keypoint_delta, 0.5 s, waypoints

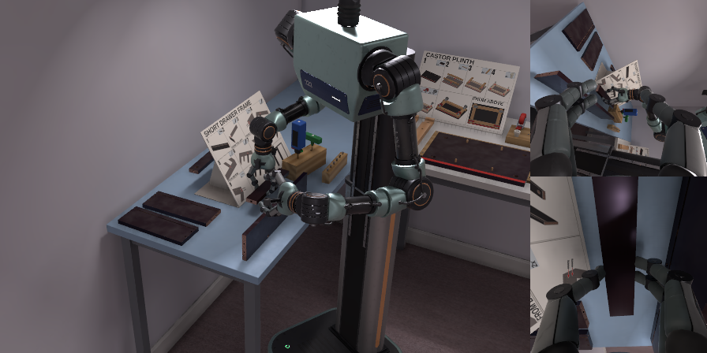R -4 1203 1958, 0 100 0, 88 0 -47, 35, tips 0 -25 145, 12 27 146, -12 27 146. L 7 980 1577, -52 28 81, 7 -93 37, 62, tips 0 40 145, 12 -39 147, -12 -39 146. Base. Camera 1270, 0 51 86, 100 0 0

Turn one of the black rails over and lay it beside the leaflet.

R498537496514501498488501512t500538479i500466486m500466486 L500500500500496502500504498t500500500i500500500m500499500 B500500500
